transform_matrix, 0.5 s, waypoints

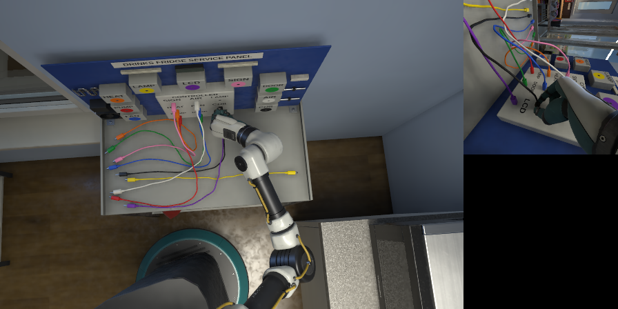R 557 -364 156, 79 -15 -60, 21 98 3, 0, tips 16 38 124, 16 59 126, 6 45 62, -10 43 56, -22 42 51. Base. Camera 236 -290 1270, 17 -6 -98, -32 -95 0
matrix: -0.582 0.207 0.786 0.557 0.145 0.978 -0.151 -0.364 -0.800 0.026 -0.599 0.156; gripper: 0.000; thumb: 0.016 0.038 0.124; index: 0.016 0.059 0.126; middle: 0.006 0.045 0.062; ring: -0.010 0.043 0.056; little: -0.022 0.042 0.051
base: 0.000 0.000 0.000

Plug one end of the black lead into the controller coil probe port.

matrix: -0.584 0.207 0.785 0.555 0.144 0.978 -0.150 -0.363 -0.799 0.026 -0.601 0.154; gripper: 0.008; thumb: 0.015 0.030 0.124; index: 0.015 0.066 0.126; middle: 0.006 0.045 0.065; ring: -0.010 0.043 0.057; little: -0.022 0.041 0.053
